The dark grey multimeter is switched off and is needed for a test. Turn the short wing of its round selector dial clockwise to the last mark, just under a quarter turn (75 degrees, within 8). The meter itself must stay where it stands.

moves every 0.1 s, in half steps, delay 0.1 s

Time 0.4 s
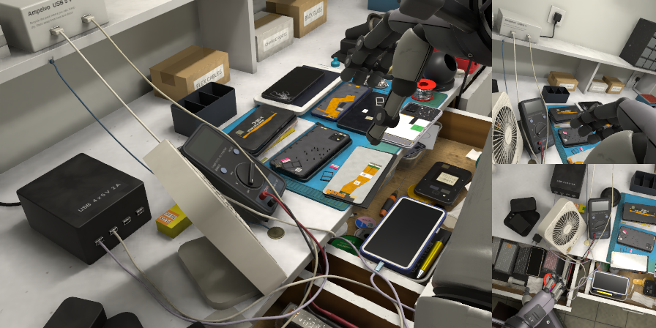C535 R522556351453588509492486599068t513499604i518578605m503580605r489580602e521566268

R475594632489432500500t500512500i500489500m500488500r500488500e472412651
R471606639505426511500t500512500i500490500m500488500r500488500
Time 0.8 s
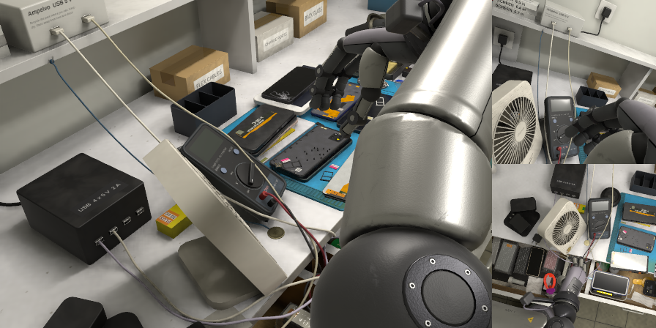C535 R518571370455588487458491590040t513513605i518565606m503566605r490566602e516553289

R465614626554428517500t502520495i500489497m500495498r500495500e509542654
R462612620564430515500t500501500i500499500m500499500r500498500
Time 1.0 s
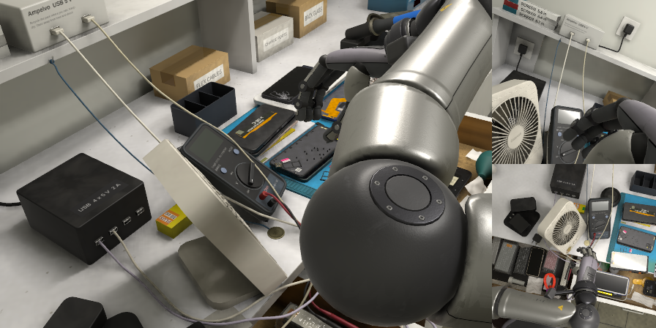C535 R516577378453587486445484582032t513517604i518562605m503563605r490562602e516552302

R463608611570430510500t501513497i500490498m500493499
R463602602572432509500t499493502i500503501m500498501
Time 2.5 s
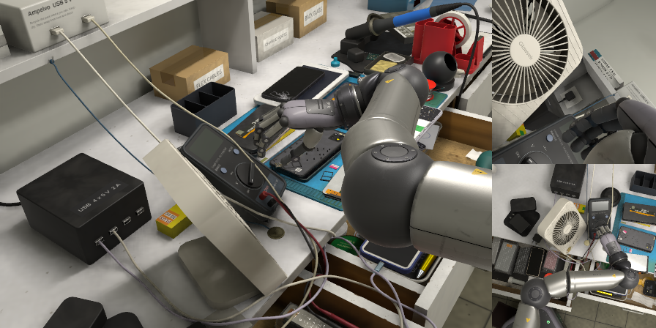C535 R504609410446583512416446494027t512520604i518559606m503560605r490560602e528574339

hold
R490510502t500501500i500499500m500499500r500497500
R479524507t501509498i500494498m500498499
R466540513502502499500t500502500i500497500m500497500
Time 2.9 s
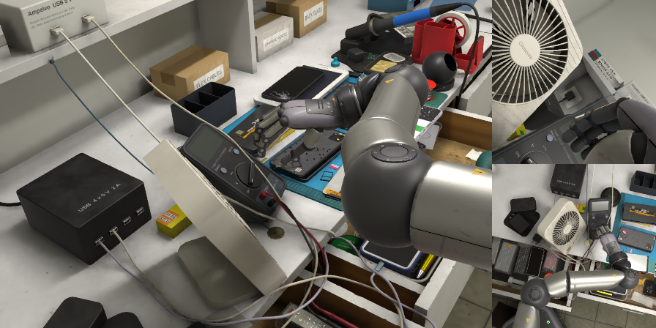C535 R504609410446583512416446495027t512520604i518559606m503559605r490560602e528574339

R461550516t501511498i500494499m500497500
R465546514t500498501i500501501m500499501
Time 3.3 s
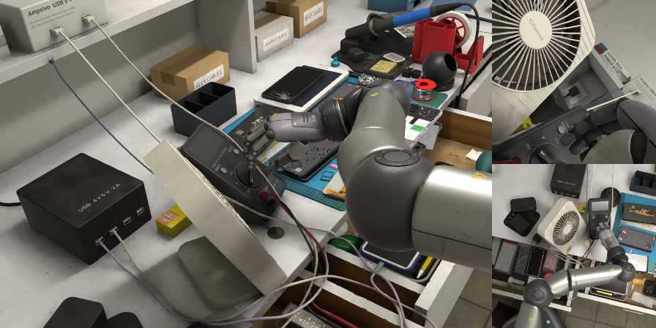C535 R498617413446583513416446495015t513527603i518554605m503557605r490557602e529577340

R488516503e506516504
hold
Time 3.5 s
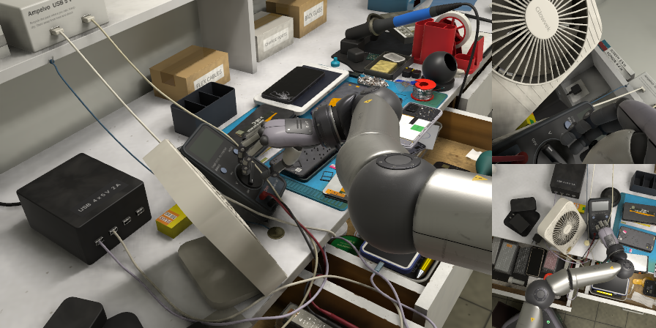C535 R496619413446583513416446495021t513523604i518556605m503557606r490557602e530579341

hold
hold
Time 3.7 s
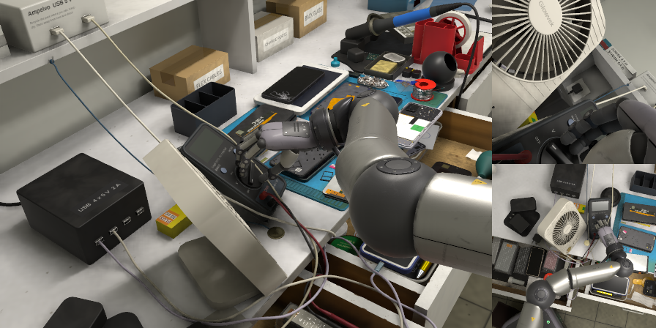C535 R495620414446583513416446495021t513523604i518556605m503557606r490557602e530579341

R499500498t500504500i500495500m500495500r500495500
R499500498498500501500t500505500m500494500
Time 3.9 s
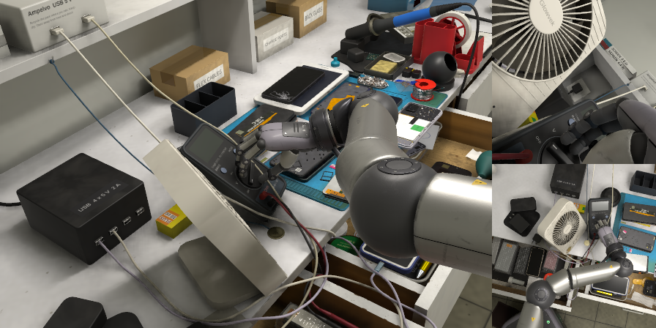C535 R495620414446583513416446495021t513523604i518556605m503557606r490557602e530579341

R499500498496502502500i500494500r500494500
R499500498495506502500t500505500i500494500m500494500r500494500
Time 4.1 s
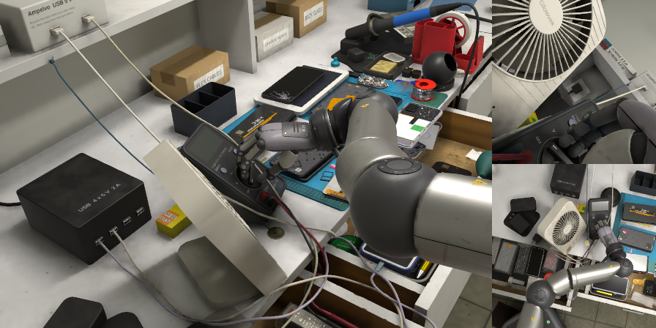C535 R495620414446583513416446495014t513526605i518552606m503553605r490553602e530579341

R499500498493512503500t500504500i500494500m500495500r500494500
R498500496487520506500t500504500i500494500m500495500r500494500
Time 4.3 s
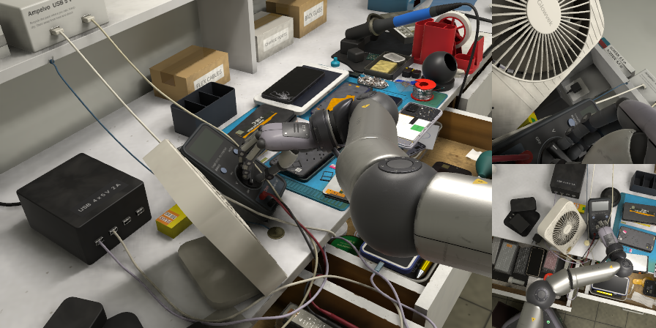C535 R495620414446583513416445497009t513528605i518549606m503550605r490550603e530579341

R497500499479532507500t500505500m500500499r500499499
R497500499469544510500t500504499i500497499m500499499r500498499
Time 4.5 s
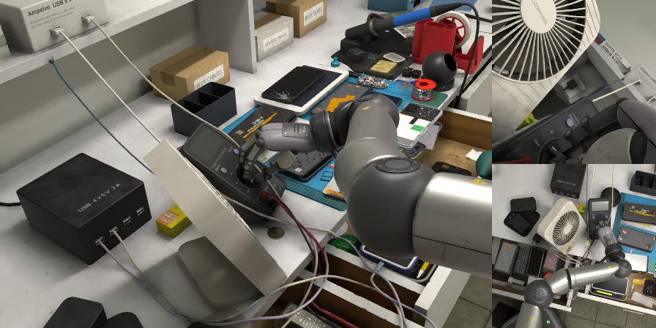C535 R495620414445582513417444503006t513529605i518547606m503548606r489548603e530579340

R497500499464552512500t501510496i499494497m500497498r500496498
R497498499462556513500t501515494i499491496m500495498r501496499
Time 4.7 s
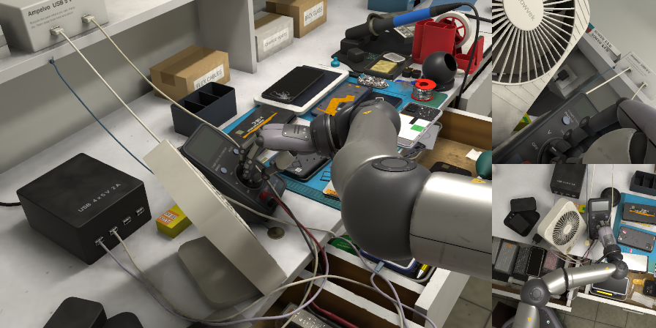C535 R495620414444582513420443517005t513530605i518547606m503549605r489549603e528577338

R497498499462558513500i499490496
R497498499462558513500t501514495i499489496m500495499
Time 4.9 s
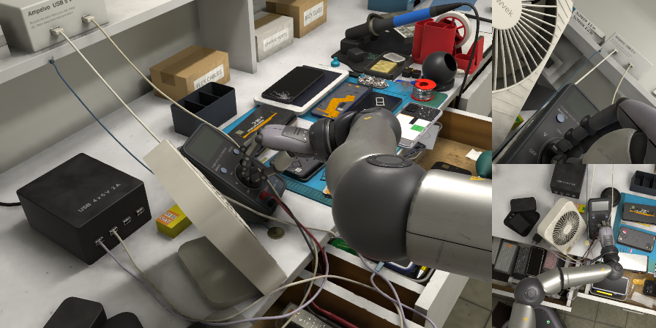C535 R494620414443581513426442535003t513531604i517547606m503548605r489547602e525574335

R497498499462558513500
R498498501462556513500r500498499e479460463
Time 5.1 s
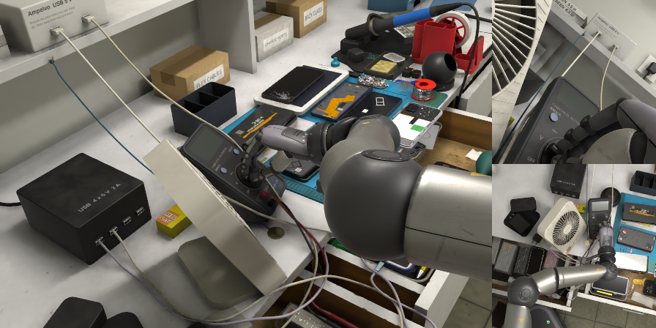C535 R494620414442580514435444552003t513531604i517547606m503547605r490547602e523571332

R498498501462556513500
R498498501464556512500
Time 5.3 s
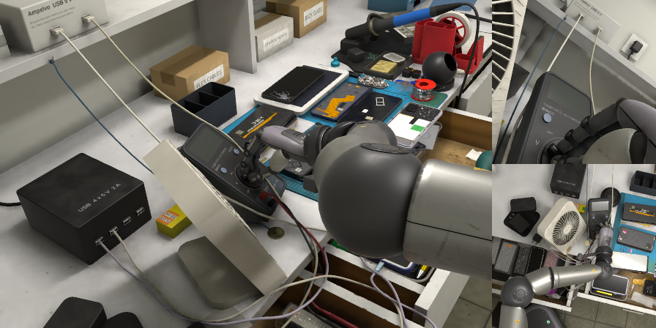C535 R494619414442580515446448566003t513531604i517547606m503547605r490547602e522567329

R498498501466554511500
R500500500468550512500
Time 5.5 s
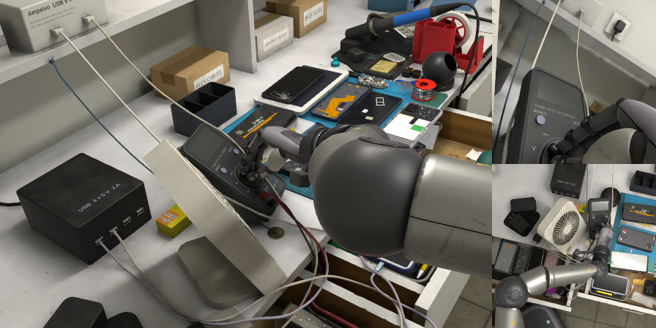C535 R494619415441579516459454579003t513531604i517547606m503547605r490547602e520564327

R500500500474540510500
R500500500479532507500
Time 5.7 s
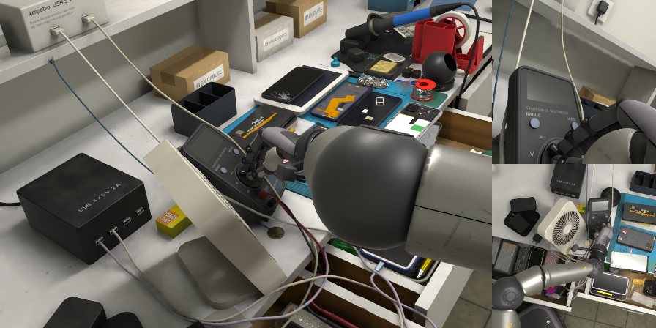C535 R494619415441579517471460587003t513531604i517547606m503547605r490547602e520560324

R499500498486520504500
R499500498
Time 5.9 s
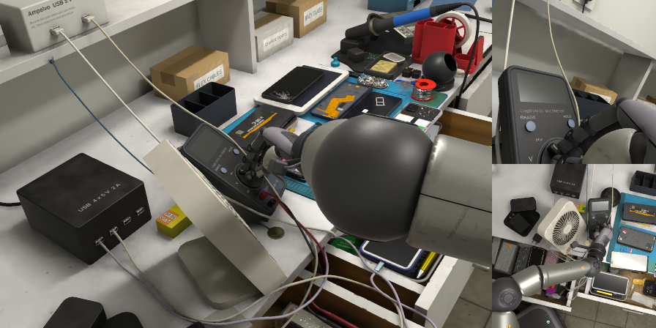C535 R494619415441578518480464591003t513531604i517547606m503547605r490547602e520557324

hold
hold
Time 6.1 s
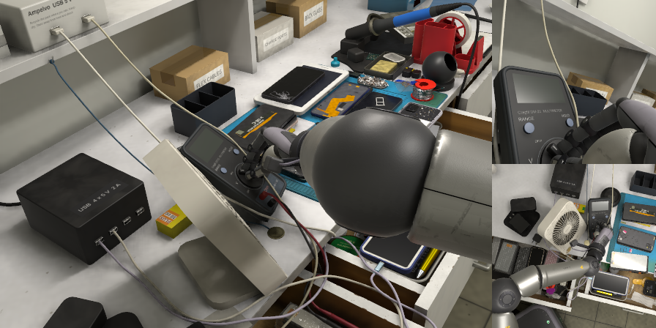C535 R494619415441578518483466592003t513531604i517547606m503547605r490547602e520556323

hold
R499500498502498499500t500511496i500492497m501497499r500499500
R501500497502496499500t500504499i500497499m500499500
R501498497t500499500i500501500m500501500r500501500
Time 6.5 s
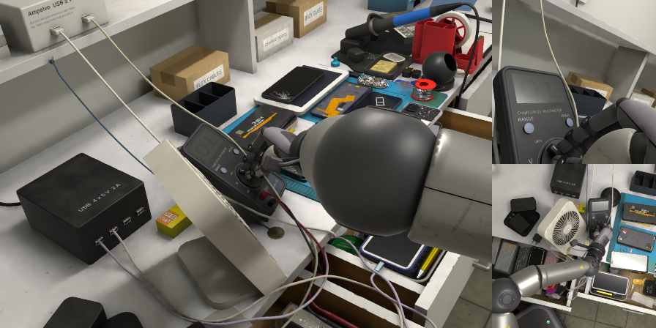C535 R494619415441578518483466593003t513531604i517547606m503547605r490547602e520556323

R503494497t500498500i500502500m500502500r500502500
R511482495t500497500i500503500m500504500r500504500
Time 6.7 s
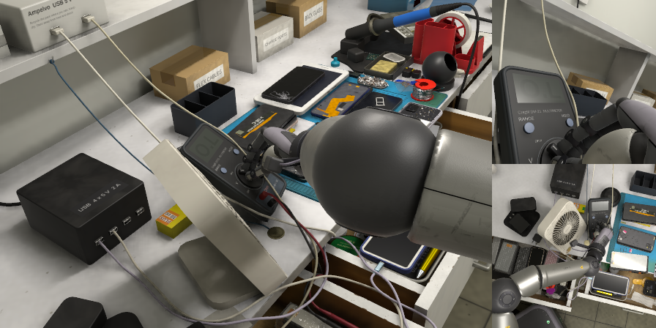C535 R494619415441579518482466592005t513530605i517548606m503548605r490548602e520556323

R523466492t500496500i499504500m500504500r500505500
R537444485t500488500i500512499m500511500r500512500e502464486
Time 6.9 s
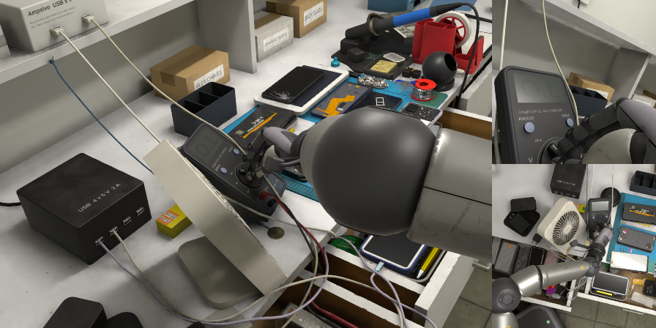C535 R494619415441579517482466592008t513529604i517550606m503550605r490549602e520555323

R549426482t500484500i500517499m500515500r500515500e504452480
R554416480i501514499m500513500
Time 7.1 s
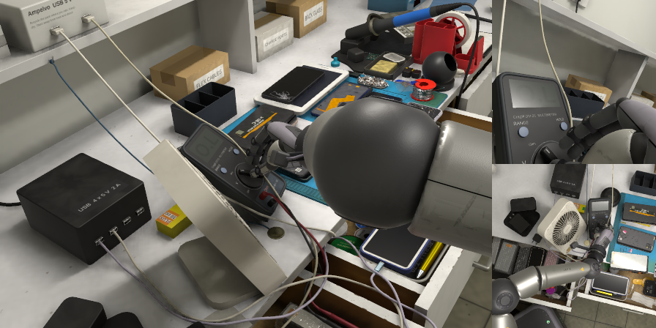C535 R496615414441579517481466592015t513525605i516553606m503553605r490554602e520553322

R556414479r500508500
R548426480i501502500
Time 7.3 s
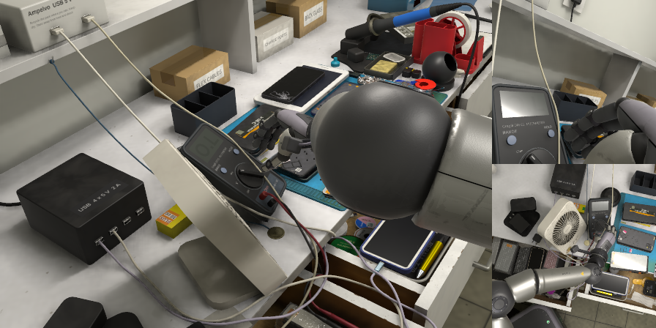C535 R500609413441579517481466592036t513515605i517565605m503563605r490564602e520549320

R537442485
R522464490
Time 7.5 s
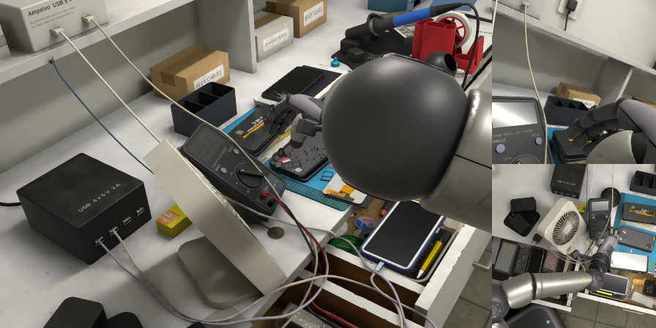C535 R505603411441579518481465592041t513513605i517567605m503566605r490567602e521544319

hold
R505492498
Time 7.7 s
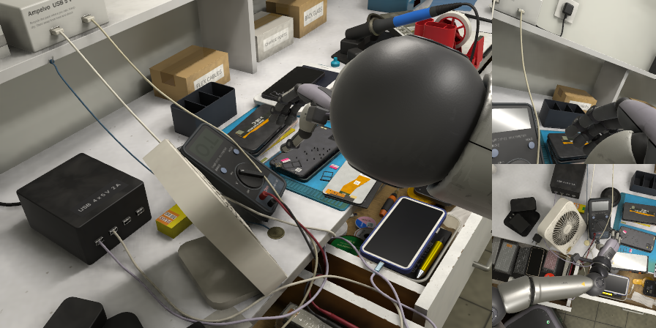C535 R507599410441579517481466592042t513512604i518567605m503566605r489567602e522541318

hold
hold
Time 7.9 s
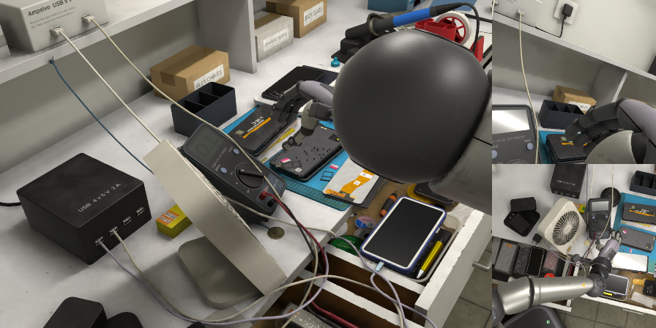C535 R507598410441579517481466592042t513512604i518567605m503566605r489567602e522540318

hold
hold
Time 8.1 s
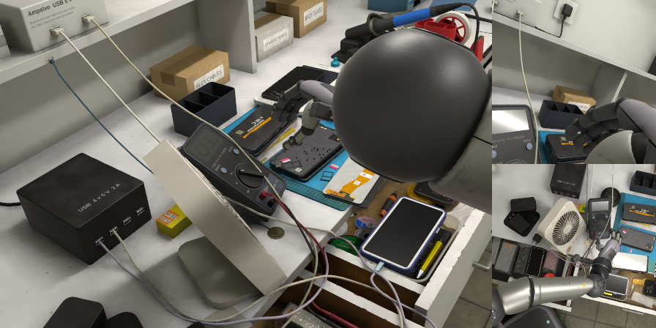C535 R507598410441579517481466592042t513512604i518567605m503566605r489567602e522540318

hold
hold
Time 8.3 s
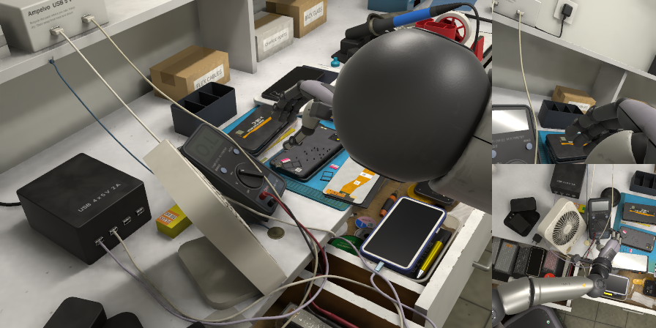C535 R508598410441579517481466592042t513512604i518567605m503566605r489567602e523540318

hold
hold
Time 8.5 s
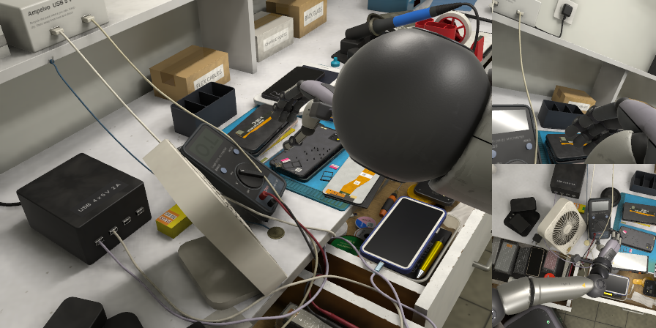C535 R508598410441579517481466592042t513512604i518567605m503566605r489567602e523540318

hold
hold
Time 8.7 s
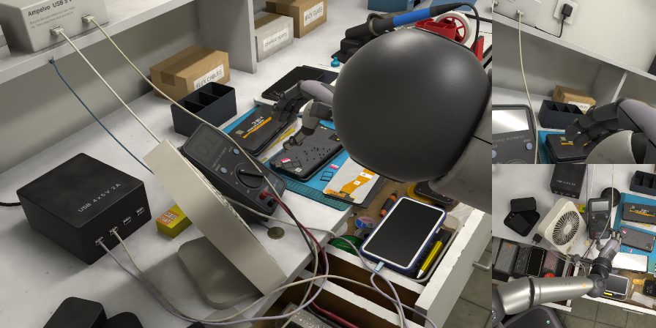C535 R508598410441579517481466592042t513512604i518567605m503566605r489567602e523540318

done
